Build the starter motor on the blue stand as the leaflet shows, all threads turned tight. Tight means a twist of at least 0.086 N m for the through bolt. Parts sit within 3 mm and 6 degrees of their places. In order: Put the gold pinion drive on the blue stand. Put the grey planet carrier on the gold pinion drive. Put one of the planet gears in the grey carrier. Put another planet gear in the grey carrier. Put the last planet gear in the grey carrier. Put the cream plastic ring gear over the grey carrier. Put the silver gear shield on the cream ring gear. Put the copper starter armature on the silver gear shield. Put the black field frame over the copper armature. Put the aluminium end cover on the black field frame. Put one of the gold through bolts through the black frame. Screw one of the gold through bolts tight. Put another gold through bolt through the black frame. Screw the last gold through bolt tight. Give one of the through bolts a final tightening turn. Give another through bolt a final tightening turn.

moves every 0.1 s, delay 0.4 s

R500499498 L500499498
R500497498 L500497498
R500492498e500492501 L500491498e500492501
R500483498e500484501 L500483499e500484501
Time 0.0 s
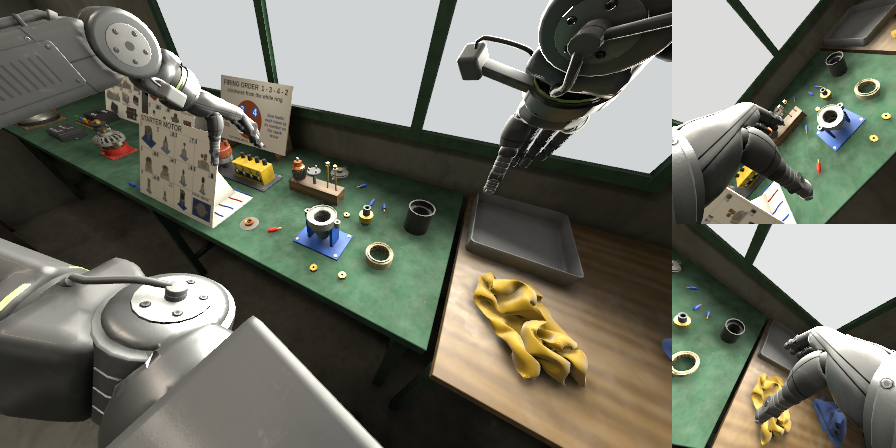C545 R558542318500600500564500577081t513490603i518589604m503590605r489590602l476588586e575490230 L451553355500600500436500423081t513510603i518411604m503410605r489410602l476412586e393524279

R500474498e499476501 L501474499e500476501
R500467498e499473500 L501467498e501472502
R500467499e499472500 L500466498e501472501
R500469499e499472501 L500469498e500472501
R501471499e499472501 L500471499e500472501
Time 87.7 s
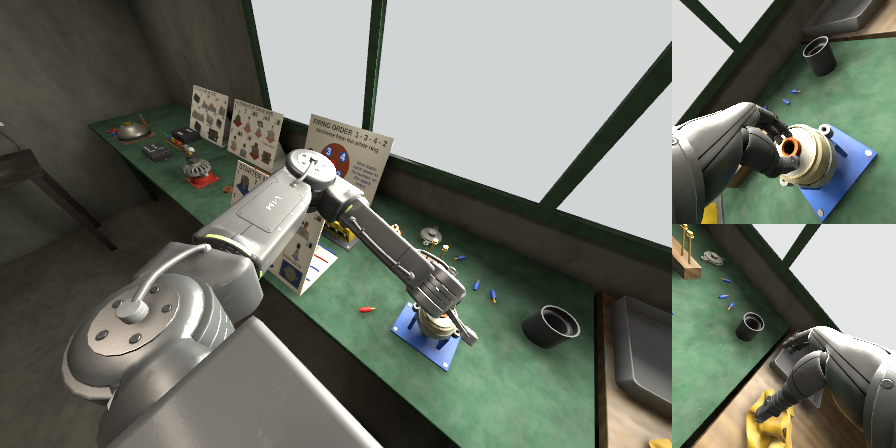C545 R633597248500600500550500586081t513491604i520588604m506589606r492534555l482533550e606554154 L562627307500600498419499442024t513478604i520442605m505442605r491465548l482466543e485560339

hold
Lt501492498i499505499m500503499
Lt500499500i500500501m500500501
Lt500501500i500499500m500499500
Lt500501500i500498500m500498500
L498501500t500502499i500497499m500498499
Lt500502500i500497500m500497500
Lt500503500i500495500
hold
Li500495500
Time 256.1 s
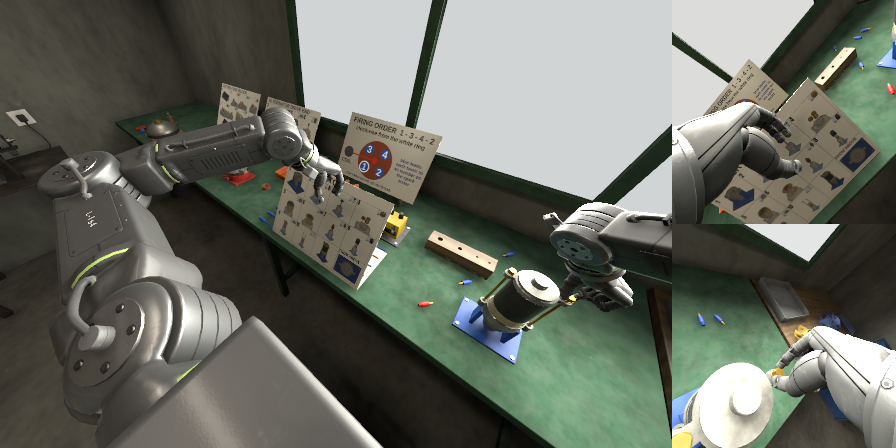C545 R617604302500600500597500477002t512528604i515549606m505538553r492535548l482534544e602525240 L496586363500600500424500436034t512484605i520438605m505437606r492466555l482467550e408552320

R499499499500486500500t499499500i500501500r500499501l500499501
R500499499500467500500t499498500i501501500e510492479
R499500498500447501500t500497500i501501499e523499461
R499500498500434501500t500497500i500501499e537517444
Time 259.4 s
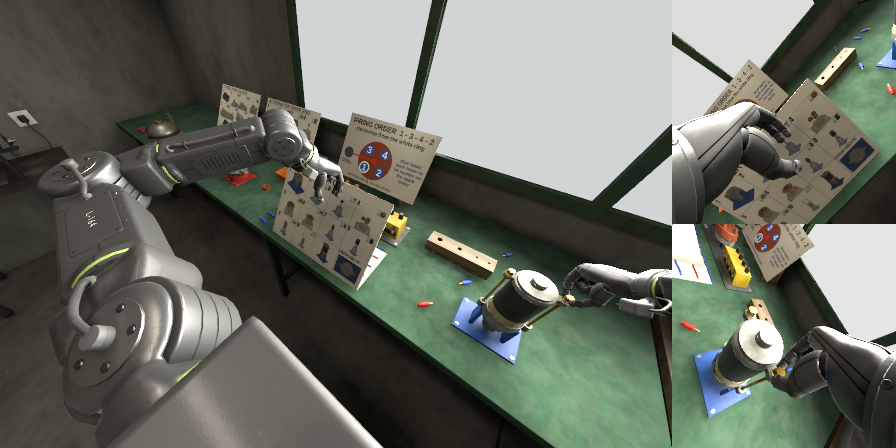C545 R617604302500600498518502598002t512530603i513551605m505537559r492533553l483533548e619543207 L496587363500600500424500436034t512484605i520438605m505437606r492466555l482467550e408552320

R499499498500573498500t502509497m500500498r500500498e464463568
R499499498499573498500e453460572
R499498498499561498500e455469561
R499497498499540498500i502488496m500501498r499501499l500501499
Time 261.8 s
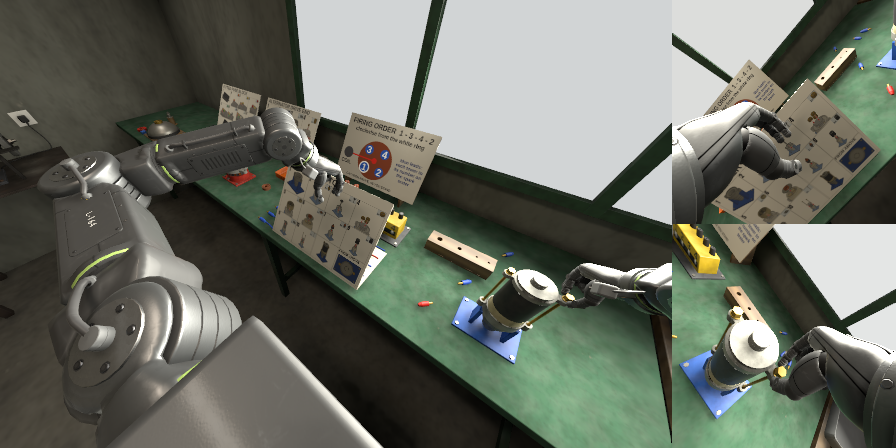C545 R616604302500600497528503596008t513526603i514554605m506538552r492534548l481534544e617535211 L496586363500600500424500436034t512484605i520438605m505437606r492466555l482467550e408552320

Rt500498501r500499503
Ri499501501r500501504
R499499499501500500500i499501501m500500502r500501503l500500501
Rr500501503l500500501
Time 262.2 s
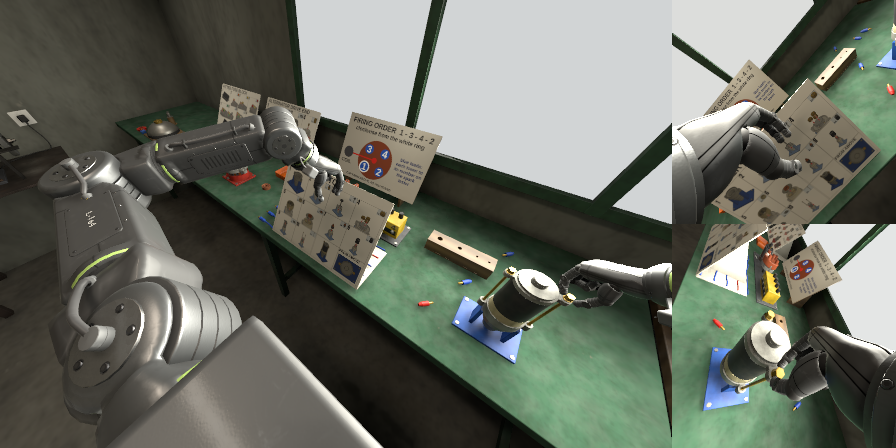C545 R617603303500600499472501596007t513526604i514553605m506537554r492534549l482534544e619545208 L496586363500600500424500436034t512484605i520438605m505437606r492466555l482467550e408552320

Ri500502500m500500502r500500501l500500501
Ri500502500l500500501
Rt500504500i500497500m500500504r500500501l500500503
Rt500505500i500496500
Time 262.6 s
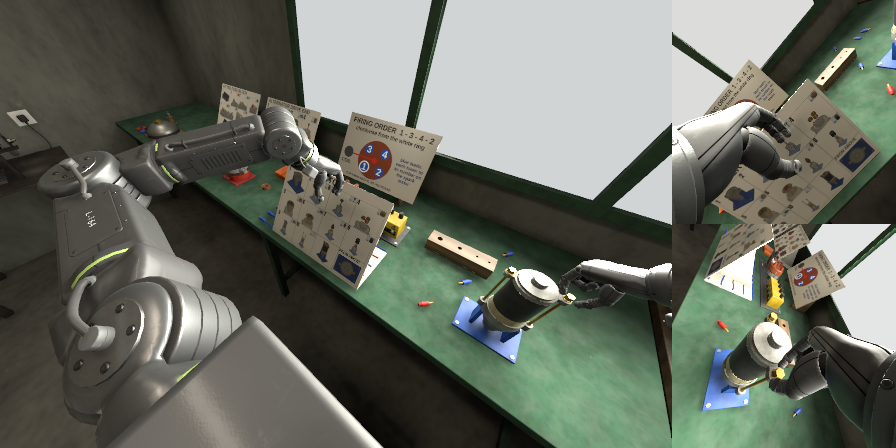C545 R617603303500600500469500595009t513524604i513554605m506537558r492534553l482533547e619547208 L496586363500600500424500436034t512484605i520438605m505437606r492466555l482467550e408552321

R500500499500501500500t500505500i500496500
R500500499500502500500t500505500i501495500
R500499499500504500500t500504499i500496499l501500500
R500499499500507500500t501509497i502492497m500500498r500500498l501500498
R500500499500513500500t501513495i502487495m500500497
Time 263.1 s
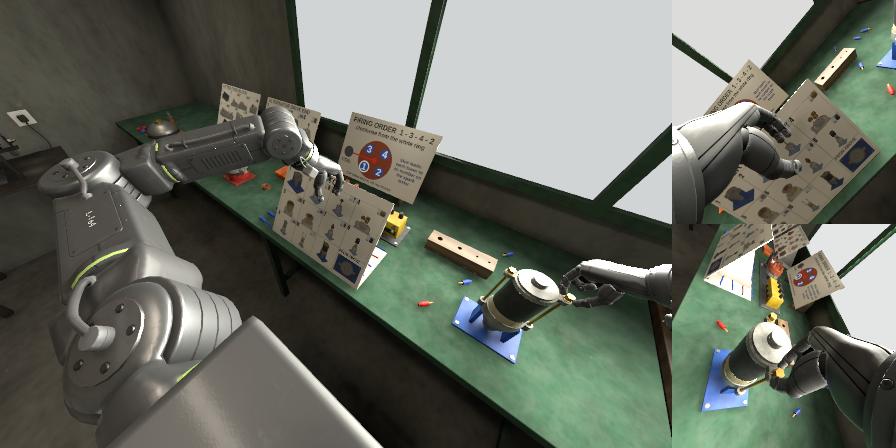C545 R617603303500600500469500595005t513527605i513551605m506537562r492534555l482533550e619547208 L496586363500600500424500436034t512484605i520438605m505437606r492466555l482467550e408552320

R500500499500529500500i502488495r500500497
R499500498500545500500t502514495i502487495m500500497l500500498
R499499498500558500500r500500498
R499499499501564500500m500500497r500500498l501500498
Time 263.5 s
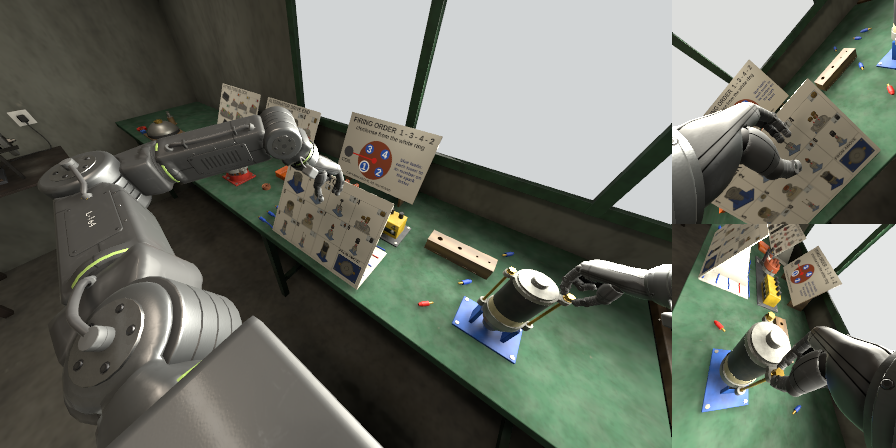C545 R617603303500600500474500597003t512528605i514550605m506537561r492534554l482533549e619546208 L496586363500600500424500436034t512484605i520438605m505437606r492466555l482467550e408552321

R500499499501568499500
R500498499501571499500t503512496m500500497r500500498l500500498
R500499499501573499500e486490549
R499499499501573499500e475476561
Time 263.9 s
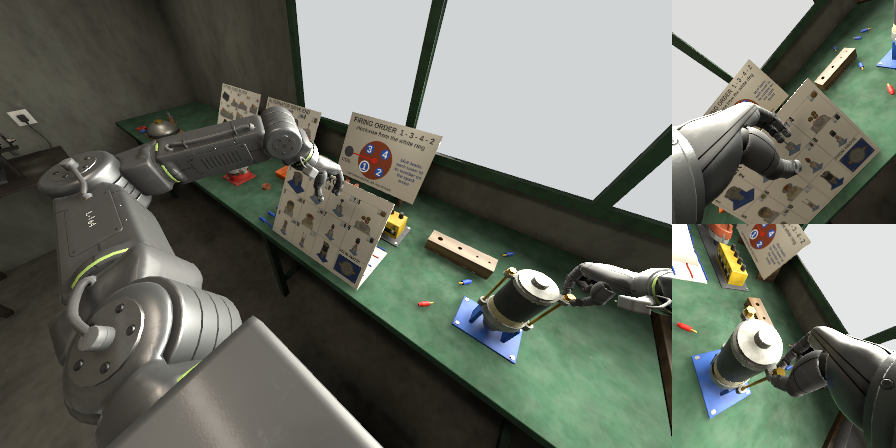C545 R617604302499600498522502598001t512530604i514550605m506537558r492534552l482533547e619540207 L496586363500600500424500436034t512484605i520438605m505437606r492466555l482467550e408552320

R499499499500573498500m500500498r500501498l500501498e463464569
R499499499499572498500e453462571
R499498499499557498500e458472556
R499498499499536499500
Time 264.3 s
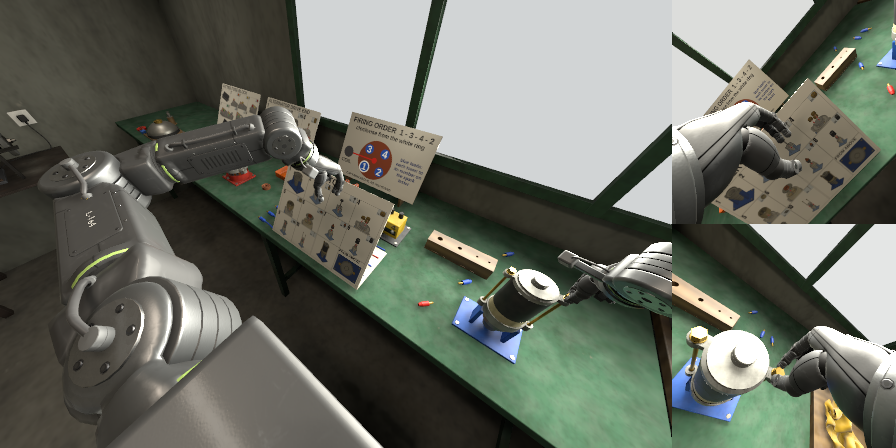C545 R617604303498600500584502554002t513529604i514550605m506537555r492534550l482533545e616537216 L496586363500600500424500436034t512484605i520438605m505437606r492466555l482467550e408552320

R500498498m500501499r499501499l500501499
hold
hold
hold
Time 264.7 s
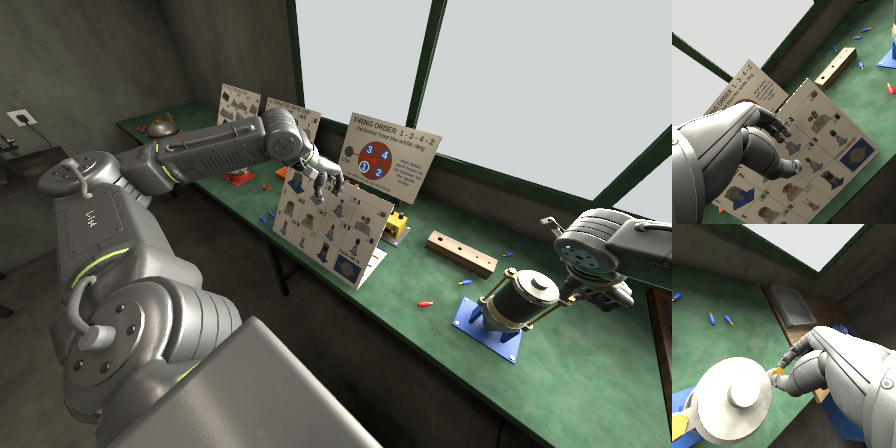C545 R617604303500600501599500484002t512529604i514550605m506537553r492535548l482534544e605527237 L496587363500600500424500436034t512484605i520438605m505437606r492466555l482467550e409552320

hold
hold
R499498498
hold
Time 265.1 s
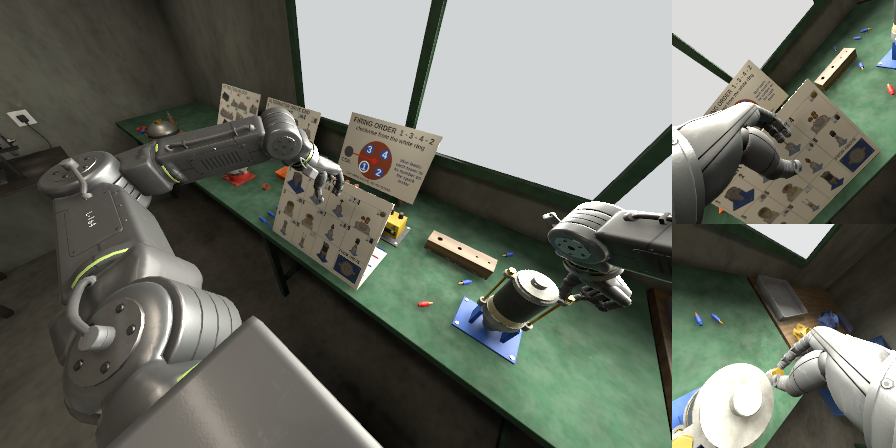C545 R617604303500600500597500476002t513529604i514550605m506538553r491535547l482535543e602525240 L496586363500600500424500436034t512484605i520438605m505437606r492466555l482467550e408552320

hold
R499498498500496500500t502508497i501491497e498496500
R499498498500489500500t500502499i500498499e499492496
R500498498500470500500t500499500i500501500
R500499498500451500500t500498500i500501500
R500500498500435500500t500498500i500501500e534512447
R500500498501429501500t500497500i500502500e542531435
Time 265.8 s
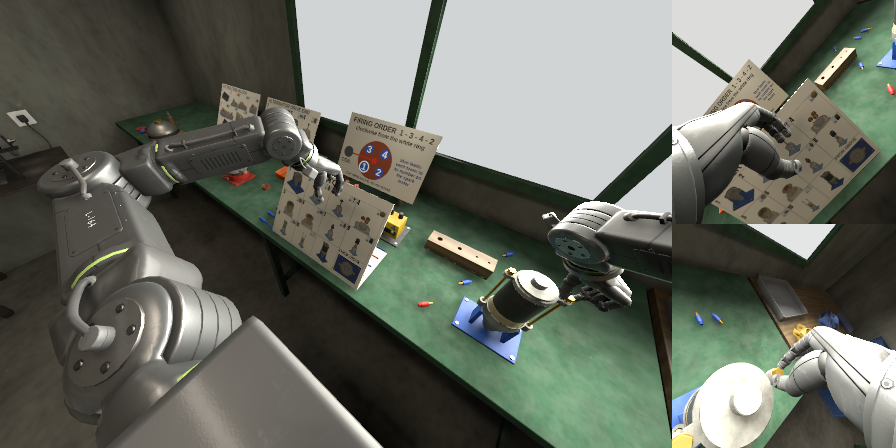C545 R617604302500600500597500477002t513529604i514550605m506538552r491535547l482535543e601525240 L496586363500600500424500436034t512484605i520438605m505437606r492466555l482467550e408552320

R500500498501427501500e542544431
R501499497501427500500
R501499497501430500500t500499500m500500502r500500501l500500501
R501499497502433500500t500499500m500499505r500498503
